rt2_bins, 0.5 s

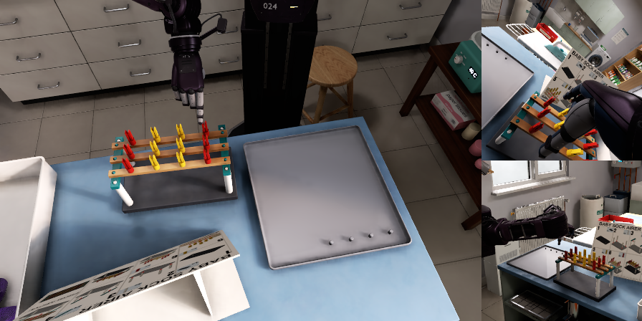R 456 -169 253, 7 3 -100, 98 16 7, 59, tips 12 -10 103, 13 87 104, 5 36 62, -8 34 55, -18 33 50. Base. Camera 943 -17 809, -53 -7 -84, -9 100 -3

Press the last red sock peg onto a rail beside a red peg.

0 128 128 133 128 128 128 67 128 128 128 128 128 128 128 128 128 128 128 128 128 128 128 128 128 128
